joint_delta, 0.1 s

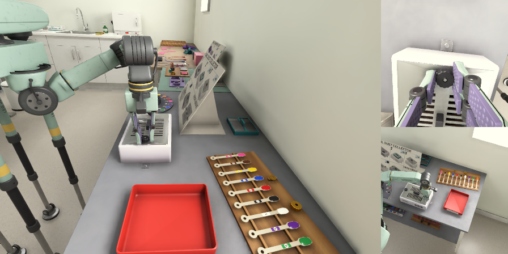R joints -42 113 76 106 64 96 6, 659 -121 94, 0 -1 -100, -96 -28 0, 23. Torso joints 520. Base. Camera 830 -599 415, -6 86 -50, 99 10 5

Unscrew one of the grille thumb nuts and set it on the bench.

R502502503497496504220491 T501 B500500500
